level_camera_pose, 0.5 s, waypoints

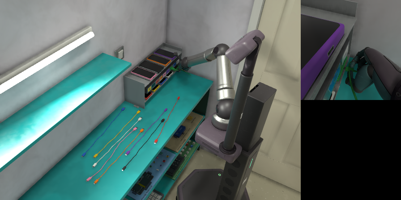R 236 1302 1920, -39 87 29, 57 -2 82, 2, tips 17 34 107, 18 57 109, 6 45 62, -10 43 56, -22 42 51. Base. Camera 2165, 1 64 77, 100 -1 0
R559826730461587529557498582002t500500500i500500500m500500500r500500500l500500500 B500500500

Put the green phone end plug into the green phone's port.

R558826731460587528558500582000t503518490i504483489m500500501r500499500l501500500
